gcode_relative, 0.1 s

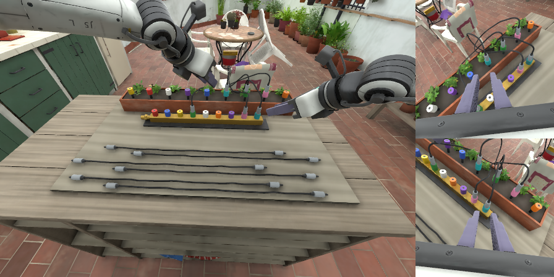R 571 -218 132, 65 31 -69, 50 -86 9, 25. L 647 -6 193, 61 -38 -69, -60 -79 -10, 25. Base. Head 0 46. Camera 150 0 432, 70 0 -72, 0 -100 0

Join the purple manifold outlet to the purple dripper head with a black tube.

T1 G91 G1 X-10.1 Y-1.0 Z0.8 A-3.0 B1.9 C1.9 S25.5
T2 G91 G1 X-11.3 Y17.3 Z1.8 A3.2 B1.8 C-1.8 S25.4
